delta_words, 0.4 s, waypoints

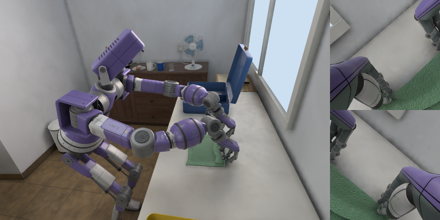R 245 664 678, -9 100 2, 99 9 -6, 0, tips 16 35 125, 22 51 126, 1 51 125, -12 47 121. L 281 663 837, -8 100 2, -93 -8 37, 0, tips 14 -38 125, 22 -52 126, 3 -51 125, -12 -47 122. Base. Camera 690, -4 49 87, 100 7 0

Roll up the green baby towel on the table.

R right 1 up 1 away 1 tipaway 0 open 4t499499497i500511500m502513500r499516501 L up 1 away 1 ccw 1 open 5t501504499i499490500m501486500r499482501
